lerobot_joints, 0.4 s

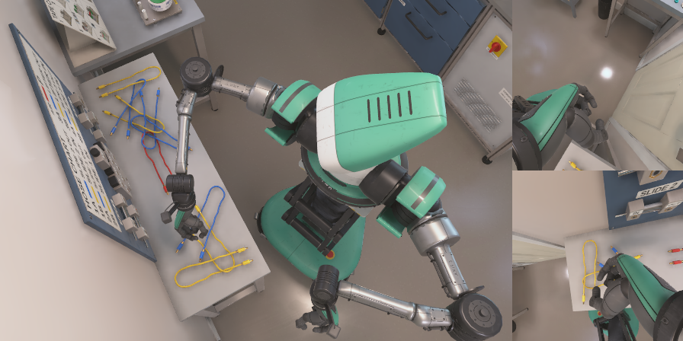R joints 111 73 -109 115 -84 59 -75, 476 -191 992, -4 79 -62, 54 -50 -67, 5, tips 18 33 107, 18 61 108, 6 43 74, -10 41 66, -21 39 60. L joints 118 58 -100 126 -97 98 22, 460 211 1065, 67 -20 -72, 41 -71 57, 14, tips 18 -26 106, 17 -68 108, 6 -43 74, -10 -40 66, -21 -39 60. Torso joints 267. Base. Camera 527 125 2209, -25 -26 -93, -68 74 -2
{"right_j1.pos": 111.2, "right_j2.pos": 72.8, "right_j3.pos": -108.8, "right_j4.pos": 115.2, "right_j5.pos": -84.3, "right_j6.pos": 58.6, "right_j7.pos": -75.2, "right_grip.pos": 5, "right_thumb_x.pos": 17.6, "right_thumb_y.pos": 32.7, "right_thumb_z.pos": 106.9, "right_index_x.pos": 18.0, "right_index_y.pos": 61.5, "right_index_z.pos": 108.0, "right_middle_x.pos": 6.0, "right_middle_y.pos": 43.5, "right_middle_z.pos": 74.2, "right_ring_x.pos": -9.8, "right_ring_y.pos": 40.6, "right_ring_z.pos": 66.4, "right_little_x.pos": -21.3, "right_little_y.pos": 39.0, "right_little_z.pos": 59.6, "left_j1.pos": 118.2, "left_j2.pos": 58.4, "left_j3.pos": -100.2, "left_j4.pos": 125.6, "left_j5.pos": -97.2, "left_j6.pos": 98.1, "left_j7.pos": 21.8, "left_grip.pos": 15, "left_thumb_x.pos": 17.6, "left_thumb_y.pos": -26.3, "left_thumb_z.pos": 106.1, "left_index_x.pos": 17.4, "left_index_y.pos": -67.7, "left_index_z.pos": 107.5, "left_middle_x.pos": 6.4, "left_middle_y.pos": -43.5, "left_middle_z.pos": 74.3, "left_ring_x.pos": -9.7, "left_ring_y.pos": -40.2, "left_ring_z.pos": 66.0, "left_little_x.pos": -21.5, "left_little_y.pos": -39.0, "left_little_z.pos": 59.8, "t1.pos": 266.6, "forward.pos": 0.0, "left.pos": 0.0, "turn_left.pos": 0.0}

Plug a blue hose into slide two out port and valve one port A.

{"right_j1.pos": 111.8, "right_j2.pos": 70.7, "right_j3.pos": -108.9, "right_j4.pos": 115.0, "right_j5.pos": -90.1, "right_j6.pos": 60.6, "right_j7.pos": -78.0, "right_grip.pos": 5, "right_thumb_x.pos": 17.6, "right_thumb_y.pos": 32.7, "right_thumb_z.pos": 106.9, "right_index_x.pos": 18.3, "right_index_y.pos": 61.8, "right_index_z.pos": 107.3, "right_middle_x.pos": 6.0, "right_middle_y.pos": 43.5, "right_middle_z.pos": 74.3, "right_ring_x.pos": -9.8, "right_ring_y.pos": 40.6, "right_ring_z.pos": 66.5, "right_little_x.pos": -20.7, "right_little_y.pos": 38.9, "right_little_z.pos": 59.2, "left_j1.pos": 118.2, "left_j2.pos": 58.4, "left_j3.pos": -100.2, "left_j4.pos": 125.6, "left_j5.pos": -97.2, "left_j6.pos": 98.1, "left_j7.pos": 21.7, "left_grip.pos": 15, "left_thumb_x.pos": 17.6, "left_thumb_y.pos": -26.2, "left_thumb_z.pos": 106.1, "left_index_x.pos": 17.5, "left_index_y.pos": -67.8, "left_index_z.pos": 107.5, "left_middle_x.pos": 6.4, "left_middle_y.pos": -42.8, "left_middle_z.pos": 74.4, "left_ring_x.pos": -9.7, "left_ring_y.pos": -39.6, "left_ring_z.pos": 66.1, "left_little_x.pos": -21.1, "left_little_y.pos": -39.0, "left_little_z.pos": 59.1, "t1.pos": 266.6, "forward.pos": 0.0, "left.pos": 0.0, "turn_left.pos": 0.0}
